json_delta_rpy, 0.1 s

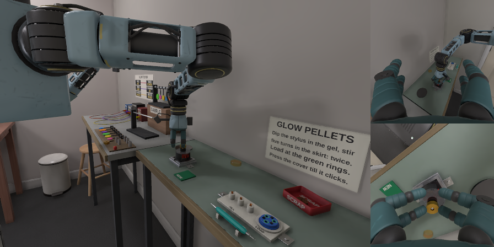R 453 -165 58, 0 -1 -100, 73 68 0, 18, tips 19 -17 109, 19 17 109, -19 18 109, -19 -18 110. L 443 93 381, 25 -96 -13, -97 -25 -4, 112, tips 19 66 131, 19 -66 131, -19 -66 131, -19 66 131. Base. Camera -57 -646 316, 73 64 -22, 66 -75 2

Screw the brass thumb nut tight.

{"right": {"position": {"x": -0.5, "y": -0.1, "z": -0.3}, "rotation": {"roll": 0.0, "pitch": 0.1, "yaw": -1.0}, "grip": 0.10, "thumb": {"thumb_x": 0.0, "thumb_y": 0.5, "thumb_z": -2.0}, "index": {"index_x": 0.0, "index_y": -1.2, "index_z": -3.0}, "middle": {"middle_x": 0.0, "middle_y": -1.0, "middle_z": -2.9}, "ring": {"ring_x": 0.0, "ring_y": 6.0, "ring_z": -3.7}}}
